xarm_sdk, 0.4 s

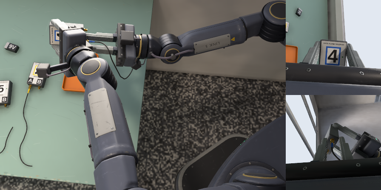R 617 303 279, 51 83 23, -86 51 7, 24. L 661 367 315, 92 7 -39, 38 -44 81, 54. Camera 198 406 975, 29 -19 -94, -55 -83 0
right.set_servo_cartesian([616.6, 302.5, 279.5, 17.1, 76.2, 76.1])
right.set_gripper_position(189)
left.set_servo_cartesian([660.7, 367.0, 315.3, 116.0, -25.7, 82.6])
left.set_gripper_position(419)

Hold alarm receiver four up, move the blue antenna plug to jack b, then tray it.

right.set_servo_cartesian([616.4, 302.5, 279.4, 17.1, 76.3, 76.1])
right.set_gripper_position(4)
left.set_servo_cartesian([660.6, 367.1, 315.6, 116.0, -25.7, 82.6])
left.set_gripper_position(342)
